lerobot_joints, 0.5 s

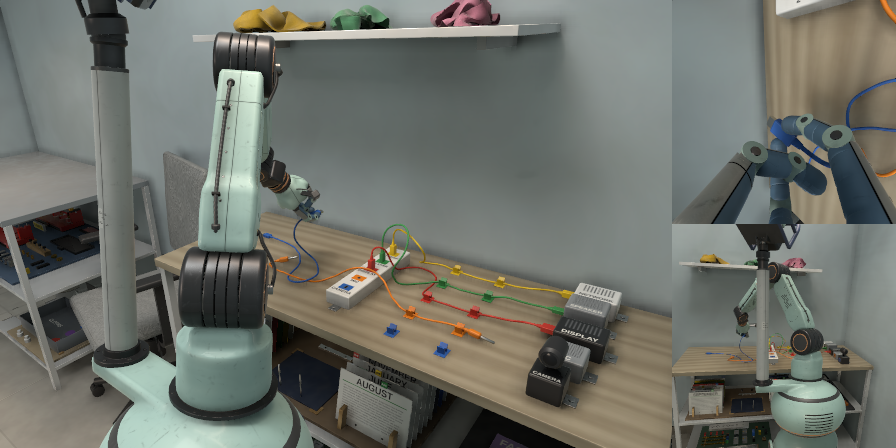R joints -41 24 108 -84 36 -41, 511 290 159, 70 -7 -71, -60 48 -64, 21, tips 0 28 103, 12 -1 145, -15 2 147. Torso joints 228. Base. Camera -431 -518 622, 73 57 -37, 60 -80 -3
{"j1.pos": -41.0, "j2.pos": 23.6, "j3.pos": 107.7, "j4.pos": -83.7, "j5.pos": 36.1, "j6.pos": -40.5, "grip.pos": 15, "thumb_x.pos": 0.0, "thumb_y.pos": 28.2, "thumb_z.pos": 102.9, "index_x.pos": 12.5, "index_y.pos": -1.1, "index_z.pos": 145.2, "middle_x.pos": -14.6, "middle_y.pos": 1.9, "middle_z.pos": 146.7, "t1.pos": 228.3, "forward.pos": 0.0, "left.pos": 0.0, "turn_left.pos": 0.0}

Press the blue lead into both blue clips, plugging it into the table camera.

{"j1.pos": -43.6, "j2.pos": 24.4, "j3.pos": 102.1, "j4.pos": -58.2, "j5.pos": 60.6, "j6.pos": -38.2, "grip.pos": 4, "thumb_x.pos": 0.0, "thumb_y.pos": 28.1, "thumb_z.pos": 102.9, "index_x.pos": -4.7, "index_y.pos": -0.9, "index_z.pos": 136.9, "middle_x.pos": 3.0, "middle_y.pos": -1.2, "middle_z.pos": 138.0, "t1.pos": 228.3, "forward.pos": 0.0, "left.pos": 0.0, "turn_left.pos": 0.0}
